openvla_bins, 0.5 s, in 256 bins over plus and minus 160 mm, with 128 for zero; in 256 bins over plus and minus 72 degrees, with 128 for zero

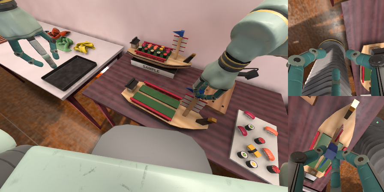R 219 -9 401, -2 49 87, -53 73 -43, 14, tips 0 -29 149, 7 3 146, -7 3 148. L -340 -125 373, 0 59 81, 20 -79 58, 46, tips 0 31 146, 27 -16 147, -26 -16 147. Base. Camera 587, 0 -59 -81

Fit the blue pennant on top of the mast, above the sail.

127 133 135 128 128 127 0 128 128 128 128 128 128 128 128 128 128 128 128 128 128 128 83 128 128 128 128 128 128 128 128 128 128 128 128
